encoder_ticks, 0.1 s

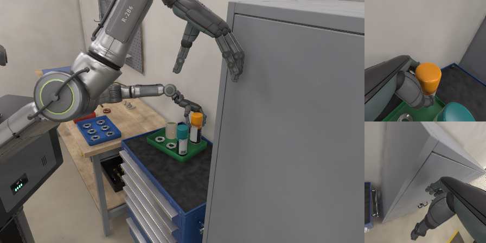R joints 123 10 33 14 -115 24, 709 13 695, 0 0 -100, 100 0 0, 114, tips 18 -13 147, 25 124 148, 5 125 149, -15 125 145, -33 123 122. L joints 9 77 78 96 -48 26, 628 693 161, 29 -53 -79, -88 -48 0, 59, tips 18 -17 148, 25 -93 149, 5 -94 149, -15 -87 144, -32 -89 130. Torso joints 836. Camera 756 -586 883, -14 86 -48, 98 18 3
3445,2161,2421,2210,742,2322,114,18,-13,147,25,124,148,5,125,149,-15,125,145,-33,123,122,2146,2922,2937,3135,1503,2340,59,18,-17,148,25,-93,149,5,-94,149,-15,-87,144,-32,-89,130,836

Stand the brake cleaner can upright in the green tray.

3445,2161,2420,2210,743,2321,114,18,-13,147,25,124,148,5,125,149,-15,125,145,-33,123,122,2118,2898,2928,3125,1534,2324,44,20,-39,144,25,-81,148,4,-85,148,-15,-87,144,-32,-89,130,836
